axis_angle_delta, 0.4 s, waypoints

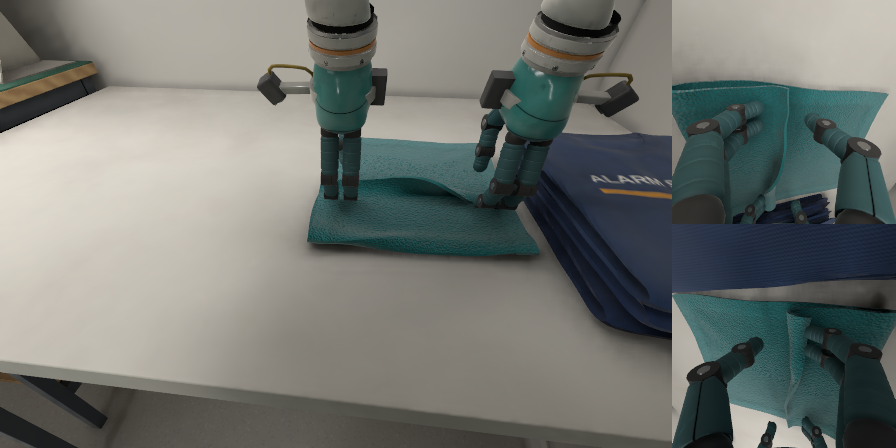R 536 -147 837, 25 2 -97, -97 0 -25, 45, tips 0 -32 146, 12 31 146, -12 31 146. L 536 33 837, 25 0 -97, 97 1 25, 45, tips 0 32 146, 12 -30 147, -12 -31 147. Base. Head 6 40. Camera 192 8 1039, 76 8 -64, 10 -99 0

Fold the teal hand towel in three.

right position: 5.9 -0.3 1.1; rotation: -0.10 0.99 -0.11 0.5; gripper: 4.6; thumb: 0.0 0.0 0.0; index: 0.0 0.1 0.0; middle: 0.0 0.0 0.0
left position: 5.8 -0.6 1.1; rotation: -0.19 0.98 -0.05 0.7; thumb: 0.0 0.0 0.0; index: 0.0 -0.1 0.0; middle: 0.0 -0.1 -0.1
base: 0.0 0.0 0.0
